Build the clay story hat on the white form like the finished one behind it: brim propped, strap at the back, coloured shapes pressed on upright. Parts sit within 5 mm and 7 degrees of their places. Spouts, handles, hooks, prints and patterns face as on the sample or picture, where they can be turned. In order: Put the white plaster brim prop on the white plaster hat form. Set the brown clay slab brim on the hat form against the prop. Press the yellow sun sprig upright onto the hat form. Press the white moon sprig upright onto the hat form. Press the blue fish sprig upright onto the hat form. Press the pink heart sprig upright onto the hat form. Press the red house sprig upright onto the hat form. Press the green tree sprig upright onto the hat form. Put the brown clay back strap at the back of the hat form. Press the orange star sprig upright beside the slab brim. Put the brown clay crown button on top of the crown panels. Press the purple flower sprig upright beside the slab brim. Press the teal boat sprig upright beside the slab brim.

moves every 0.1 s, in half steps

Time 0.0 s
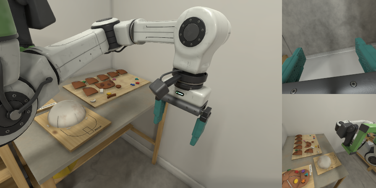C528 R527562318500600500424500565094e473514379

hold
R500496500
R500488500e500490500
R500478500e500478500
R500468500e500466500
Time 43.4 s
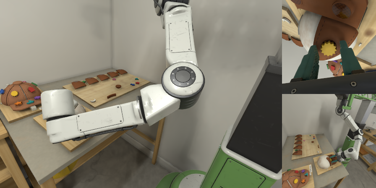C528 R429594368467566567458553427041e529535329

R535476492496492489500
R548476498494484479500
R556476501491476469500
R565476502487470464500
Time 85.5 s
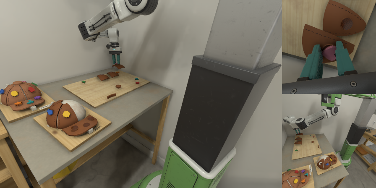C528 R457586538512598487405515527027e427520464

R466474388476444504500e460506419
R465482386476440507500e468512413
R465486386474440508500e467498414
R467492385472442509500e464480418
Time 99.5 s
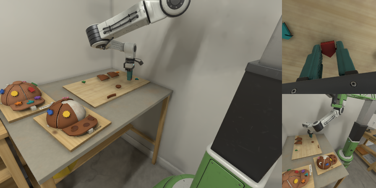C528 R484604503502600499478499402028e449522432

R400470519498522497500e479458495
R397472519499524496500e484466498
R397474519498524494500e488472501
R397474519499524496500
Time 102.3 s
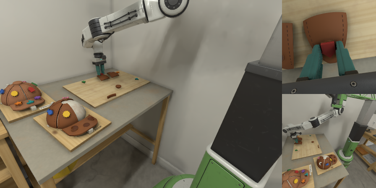C528 R429603513510599493438501421028e449515444

R500462500
R500468500
R500482500
hold
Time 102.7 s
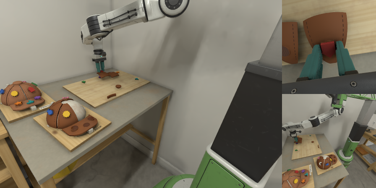C528 R429597513509599493438501421028e448512442

hold
R500498500
hold
R501496494
R503494483
R503488462501496504500e482486452
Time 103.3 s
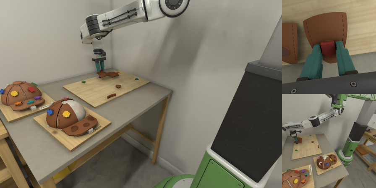C528 R429596512509599493438501421028e447512441

R506480438501492512500e474476421
R508474415502490518500e471472396
R511472398502488521500e477468383
R511472391503486522500e485464380
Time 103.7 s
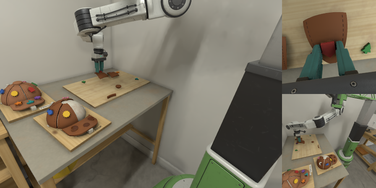C528 R431591495498600495444495417028e442506420

R512472388503486522500e493462382
R511474387504486524500e502466385
R511474387506486523500e511466387
R512474388506486523500e517464390
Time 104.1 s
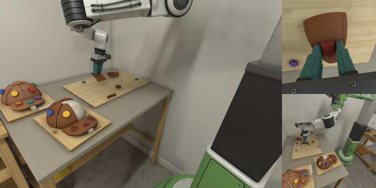C528 R433586472481598498454490412028e442499396

R512476388506486523500e533488384
R511478387506486523500e548506378
R509480388508486523500
R509480388508486523500
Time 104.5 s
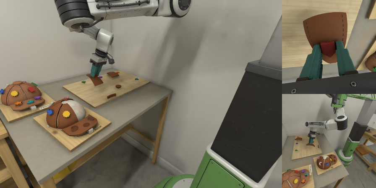C528 R435581448465594501465488407028e451497370

R509482388508488523500
R511486387508488523500e583480394
R510488385508488523500e595478398
R510492385510488522500e611478399
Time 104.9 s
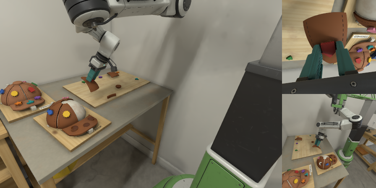C528 R437578424449586503476489404028e469493347

R508496386510488522500e622482406
R508502386511488524500e632484416
R506508387513488523500e644492427
R505514393512490521500e638496443
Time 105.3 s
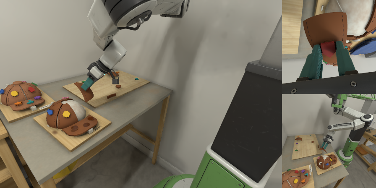C528 R439579400435576505486494401028e496490329

R503520404511492519500e624506462
R501522427508494516500e598518480
R500520454505494511500e562518488
R499512477503496505500e531514496
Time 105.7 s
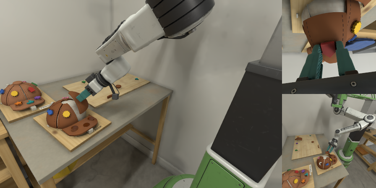C528 R439583385427568506491499400028e517492323

Re515506497
R501500497
hold
hold
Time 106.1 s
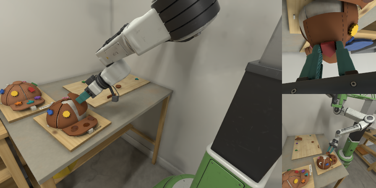C528 R439584383426567506492500400028e519493323

hold
R501508502501500502500
R501518502502500503500
R501530502502500503500e508528502
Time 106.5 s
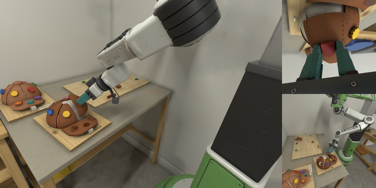C528 R439586384426567507492501400028e520496323

R498534501502500503500e504534507
R493532500
R491526501
R491518501
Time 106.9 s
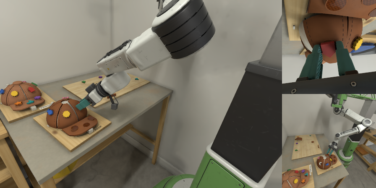C528 R438592384425565507492502400028e520502325

R494510502
R498508501
R501508502
hold
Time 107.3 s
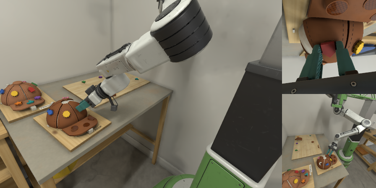C528 R438595384425565507492501400028e520504325

hold
hold
R500500500500500500512
hold
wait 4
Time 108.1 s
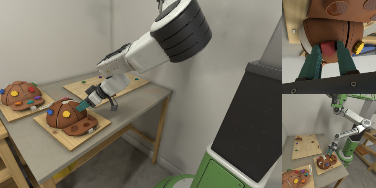C528 R438595384425566507492501400035e520504325

hold
hold
R504496499
R512490499
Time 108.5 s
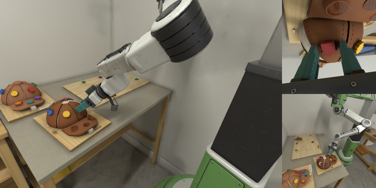C528 R438594384425565507492501400040e520504325

R514478503502500499505
R508466509502498496500
R500452524504496492500
R490440546507492486500
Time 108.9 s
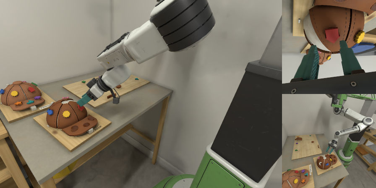C528 R439586387427568507494504400043e519499324

R483442567508490480500
R475452584509488477500e382476529
R470470595509486477500e374498542
R467486602508486476500
